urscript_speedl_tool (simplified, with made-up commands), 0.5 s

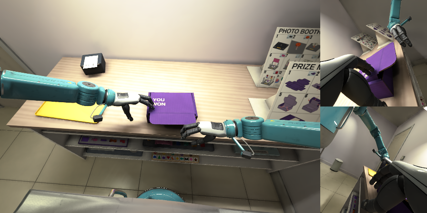R 114 501 199, -62 78 -11, -77 -58 26, 40, tips 15 19 125, 22 74 125, 4 75 125. L -81 484 315, 38 93 -6, -86 33 -39, 91, tips 15 7 124, 21 -100 125, 5 -99 125. Base. Head 5 54. Camera 564, 0 81 58, 100 0 0

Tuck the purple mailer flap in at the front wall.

right: speedl(in_tool([0.023, 0.066, -0.032, 0.10, 0.11, 0.12]), a=5)
right: rq_move(148)
right: set_thumb([0.000, 0.000, 0.000])
right: set_index([0.000, 0.000, 0.000])
right: set_middle([0.000, 0.000, 0.000])
left: speedl(in_tool([-0.011, -0.028, -0.049, 0.00, 0.00, 0.00]), a=5)
left: rq_move(13)
left: set_thumb([0.000, 0.000, 0.000])
left: set_index([0.000, 0.000, 0.000])
left: set_middle([-0.002, -0.002, 0.000])
set_base([0.000, 0.000, 0.000])
set_head([0.00, 0.00])
